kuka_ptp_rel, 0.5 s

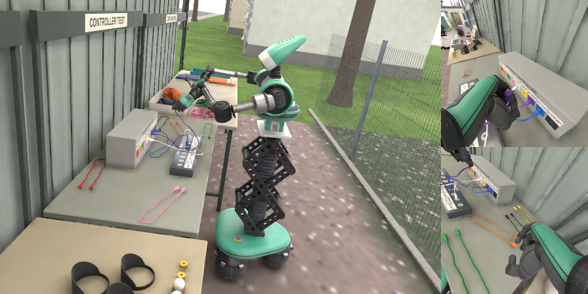R joints 64 79 -59 82 116 -67 -29, 489 -413 1035, -15 25 -96, 87 49 -1, 16, tips 17 25 107, 17 68 108, 6 44 75, -10 41 66, -21 39 60. L joints 71 13 -73 88 13 -111 138, 592 45 1045, 58 -9 -81, -27 -96 -9, 0, tips 17 -41 106, 19 -50 108, 6 -45 62, -10 -43 56, -22 -42 50. Torso joints 317. Base. Camera 304 2084 1646, -1 -93 -36, -99 -4 13

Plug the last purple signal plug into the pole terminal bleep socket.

R: PTP_REL {A1 0.09, A2 -0.01, A3 0.05, A4 -0.06, A5 0.00, A6 -0.12, A7 0.01}
R: GRIP(16.0)
L: PTP_REL {A1 -16.16, A2 -8.55, A3 19.68, A4 -0.08, A5 -25.24, A6 0.28, A7 -17.48}
L: GRIP(0.3)
L: SET_thumb({thumb_x 2.7, thumb_y -11.0, thumb_z -10.6})
L: SET_index({index_x 1.7, index_y 9.1, index_z -10.0})
SET_torso({t1 -0.8})
